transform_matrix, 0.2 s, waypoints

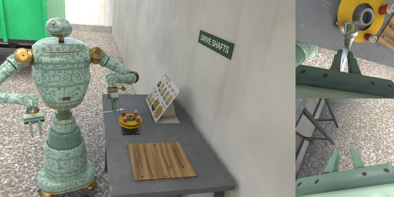R 456 -219 76, 71 4 -70, 5 -100 0, 33. L 405 267 142, 24 3 -97, 97 -7 23, 18. Base. Camera 1786 -248 890, -80 44 -40, 44 89 10
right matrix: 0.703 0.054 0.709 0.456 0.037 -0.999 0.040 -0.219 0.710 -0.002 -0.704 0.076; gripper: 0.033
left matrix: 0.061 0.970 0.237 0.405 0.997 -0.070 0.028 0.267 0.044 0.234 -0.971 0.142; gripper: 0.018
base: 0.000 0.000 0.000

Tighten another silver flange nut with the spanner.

right matrix: 0.703 0.054 0.709 0.456 0.037 -0.999 0.040 -0.219 0.710 -0.001 -0.704 0.076
left matrix: 0.061 0.969 0.238 0.405 0.997 -0.070 0.028 0.267 0.044 0.236 -0.971 0.136; gripper: 0.000
